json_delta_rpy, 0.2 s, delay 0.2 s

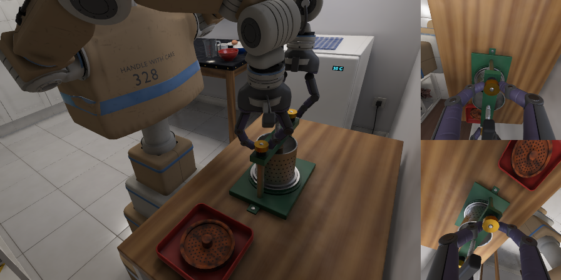R 457 -83 167, -10 15 -98, -88 -48 1, 20, tips 0 -19 145, 0 18 146. L 458 82 168, 1 -17 -99, 99 14 -1, 21, tips 0 21 145, 0 -17 146. Base. Camera 640 -469 459, -53 65 -54, 80 59 -9

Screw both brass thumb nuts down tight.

{"right": {"grip": 0.04}, "left": {"position": {"x": 0.3, "y": 0.4, "z": 0.0}, "rotation": {"roll": 0.2, "pitch": 0.0, "yaw": -7.8}, "grip": 0.05}}
